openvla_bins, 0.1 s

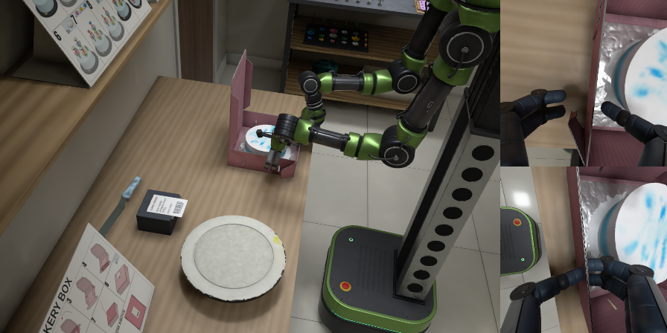R 194 -103 1855, -37 78 51, -92 -38 -9, 0, tips 0 -7 127, 12 7 129, -12 6 130. L 73 -18 1731, -25 68 68, 20 -66 73, 45, tips 0 31 129, 12 -30 130, -12 -31 130. Base. Camera 1221, 5 -74 -68

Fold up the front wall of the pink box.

128 128 128 128 128 128 0 128 128 128 128 128 128 128 128 128 136 130 127 128 127 129 91 128 128 128 128 128 128 128 128 128 128 128 128
